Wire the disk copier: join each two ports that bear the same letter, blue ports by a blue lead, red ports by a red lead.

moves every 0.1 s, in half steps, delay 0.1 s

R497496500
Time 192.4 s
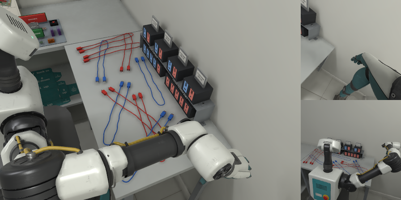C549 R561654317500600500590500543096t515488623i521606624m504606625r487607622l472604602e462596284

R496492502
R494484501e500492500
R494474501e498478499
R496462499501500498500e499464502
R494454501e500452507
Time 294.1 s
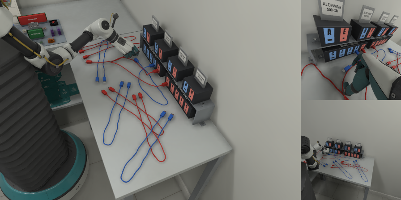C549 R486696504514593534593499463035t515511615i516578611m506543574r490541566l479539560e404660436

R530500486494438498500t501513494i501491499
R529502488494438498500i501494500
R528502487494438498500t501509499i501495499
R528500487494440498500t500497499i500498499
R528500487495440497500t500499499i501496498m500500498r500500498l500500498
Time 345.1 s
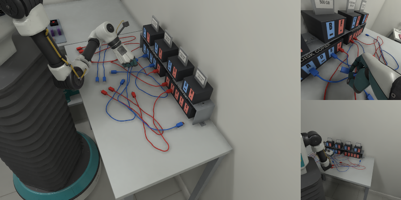C549 R492699485529593524558503419000t516537606i519553608m507545563r490543556l478542551e428666420

R536524545503542503500t502508496
R540528534501524501500t502509495i502492495
R540526523t502510495i502491495
R533522516t502511494i502490494
R520510506
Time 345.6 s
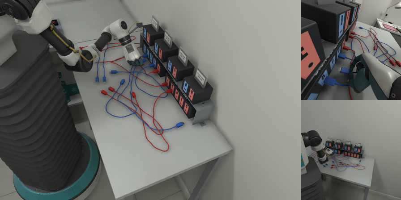C549 R501706495533593517535505406000t516537606i520552608m507545563r490543556l478542551e434661442

Rt502508496i501493496
R497496500t502505498i501495498
R497496500
Ri501495497
Rt502506497
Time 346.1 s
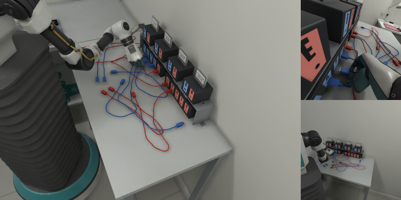C549 R503707495533593517535505407000t516537607i519552609m507545563r490543556l478542551e436660443

hold
hold
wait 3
R497496497
hold
hold
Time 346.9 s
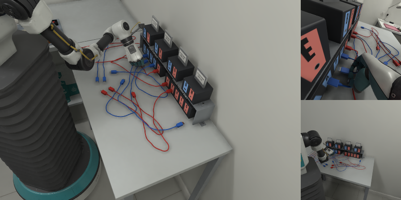C549 R503707495533593517535505407000t516537607i519552608m507545563r490543556l478542551e436660443

hold
R499496499501508499500
R500494500503514497500
R500494500503516497500
R501494499504514499500
R503496500504510499500
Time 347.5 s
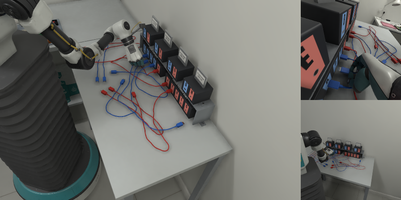C549 R503707495535592516528506404000t516537607i519552608m507545563r490543556l478542551e436659445

R504496502
R503496503
R504496502
R504496502
R504496502
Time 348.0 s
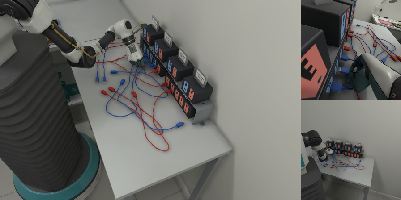C549 R505707495536592516524507403000t516537607i519552608m507545563r490543556l478542551e437658446

R503496503
R503496503
hold
R501492501t502507496i501494496
R503490500t502508496i501493496
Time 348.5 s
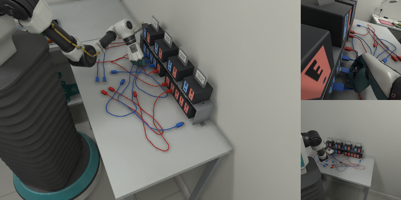C549 R506707496536592516524507403000t516537607i519553608m507545563r490543556l478542551e438658447

R503490500t503509495i502492495
R500490500t503510495i502491495
R500490500t503511494i502490494
R501490501
hold
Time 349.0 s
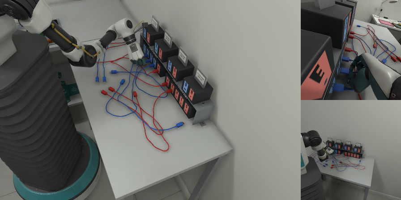C549 R506705496536592516524508403000t515537607i519552608m507545563r490543556l478542551e438658447

hold
R506494503
R510494507
R515492511
R521492514
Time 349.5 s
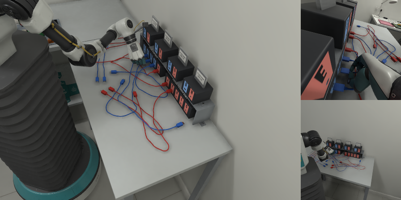C549 R506705496536592516524507403000t515538607i519552608m507545563r490543556l478542551e439657447

R523492517
R523494517
hold
hold
R514492509
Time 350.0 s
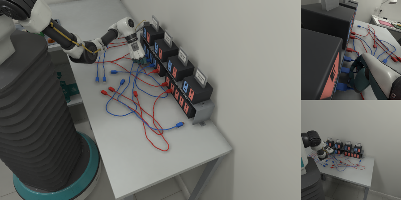C549 R507705497535592515524507403000t515538606i519554608m507545563r490543556l478542551e440656450

R506494503
R500494497
R497494494
R497494494
hold
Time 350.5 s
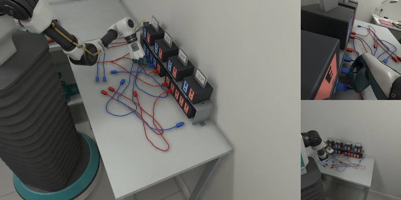C549 R507705497536592516524508403000t515538607i519552608m507545563r490543556l478542551e439657448

R497496497
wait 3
R499496499
Rt503507496i501495496m500500502r500499502l500499501
Rt503499500i500504499m500499505r500496504l501499503
Rt502494500i499511500m500497508r500498508l501497506
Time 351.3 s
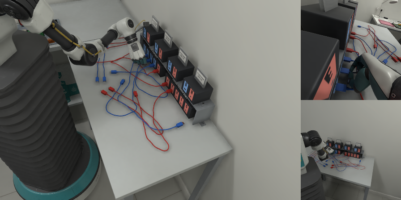C549 R507705497536592516524507403000t516537607i519552608m507545564r490542557l478541551e439657448

Rt502493501i499512500m500499509r500499507l501498507
Rt502493501
Rt501494500i499503500m500501504r500500502
Rr500500501l500500501
R499492501t502496500
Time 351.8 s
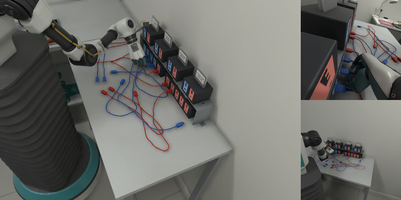C549 R507705496536592516524507403008t517531606i518564607m507543574r490540565l479539559e439657447

R492476500i500500501
R480456496
R457442504497490500500t500501500
R440442520497478500500t499502500
R432458560499458499500t499503500
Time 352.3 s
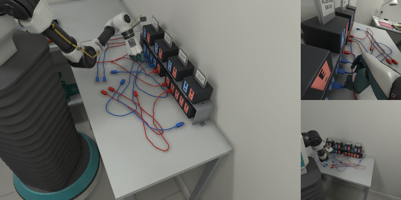C549 R502696497535592517529507404011t518528606i518564608m507544574r490540566l479539559e438658445

R437478594499442499500
R439490616499432499500
R441494619499432499500
R441494619500432500500
R443492612501430499500
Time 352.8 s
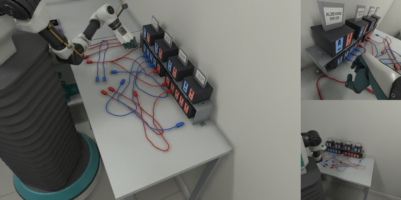C549 R487692522523592531572505431009t518530606i518564608m507544574r490540566l479539559e423660452

R448492597501430499500
R453494579500432497500
R458494558501432499500
R462496538501430499500
R470498517501430499500
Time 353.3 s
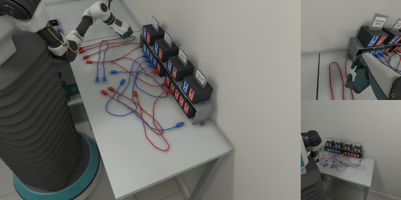C549 R474691543503592539598504482009t518530606i518564608m507544574r490540566l479539559e416659457

R475498499503430497500
R479498484503430497500
R483500470501430499500
R485500457501432499500
R487500444501430499500
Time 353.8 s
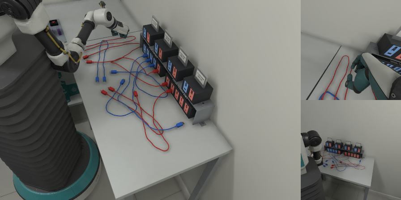C549 R468692541482592535591503541009t518530606i518564608m507544574r490540566l479539559e419664444

R488500437501430499500
R491500435500430500500
R490502433501432501500
R490502433501432501500
R489502434501432501500
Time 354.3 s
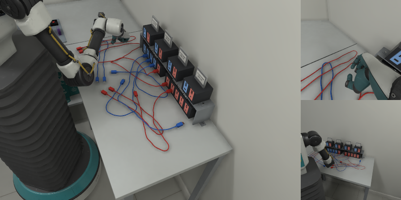C549 R465693525466592520552501585009t518530606i518564608m507544574r490540566l479539559e438663422

R490500436500430500500
R491502435500430500500
R491502435501430501500
R491504435501432501500
R490502436501432501500
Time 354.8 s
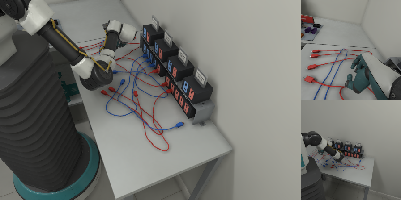C549 R462694508460592499495499600009t518530606i518564608m507544574r490540566l479539559e460650408

R489502434501432501500
R489502434500430503500
R489502434499430501500
R489500434499430501500
R487502433499430501500
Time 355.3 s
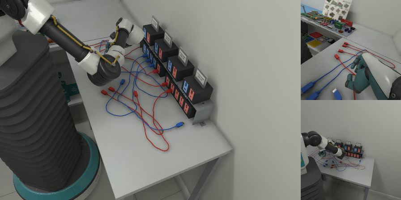C549 R459695491467592478440498580009t518530606i518564608m507544574r490540566l479539559e467643408

R487502436499432501500
R488504437499434501500
R490506444499442501500
R492520461499460501500
R495532480497480500500
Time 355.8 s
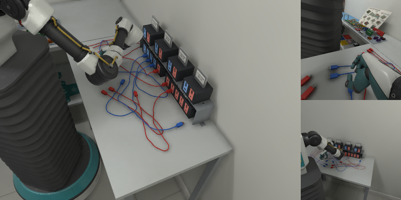C549 R457697475482592464407496537009t518530606i518564608m507544574r490540566l479539559e465647412

R497526494
R499510499499498499500
hold
hold
hold
hold
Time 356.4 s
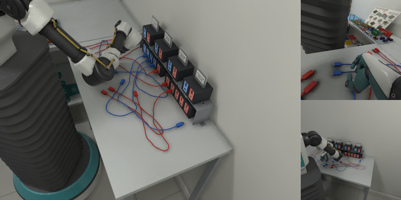C549 R457701473484591462405497532009t518530606i518564608m507544574r490540566l479539559e461650414

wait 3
R492508491
R485520484
R481530477
R482530481
R488528487
R493524493t500503500i501494500
